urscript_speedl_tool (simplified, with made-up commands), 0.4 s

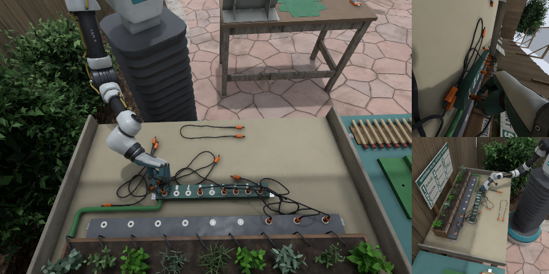R -179 699 264, 19 52 -83, 98 -3 20, 2, tips 15 35 124, 16 59 126, 7 45 63, -10 43 57, -22 42 51. Base. Camera 758, -4 83 56, 100 4 0

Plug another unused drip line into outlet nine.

speedl(in_tool([0.006, 0.001, 0.002, 0.00, 0.00, 0.00]), a=5)
rq_move(253)
set_thumb([0.002, 0.006, -0.002])
set_index([0.001, -0.005, -0.002])
set_middle([0.000, 0.000, 0.000])
set_ring([0.000, 0.000, 0.000])
set_little([0.000, 0.000, 0.000])
set_base([0.000, 0.000, 0.000])
